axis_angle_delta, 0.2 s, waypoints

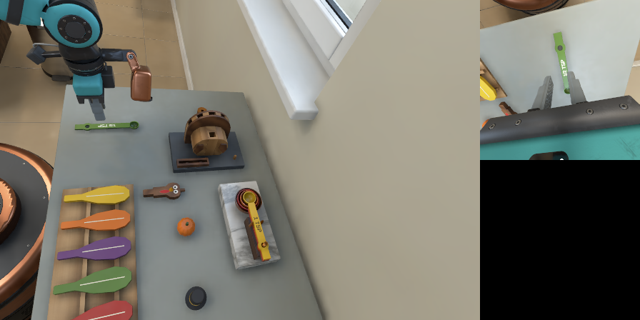R 435 117 813, 6 0 -100, -15 99 -1, 27. Camera 577 -365 1322, 29 55 -78, 96 -12 27

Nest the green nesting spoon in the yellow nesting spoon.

position: -0.8 0.6 -2.3; rotation: 0.24 0.06 -0.97 2.1
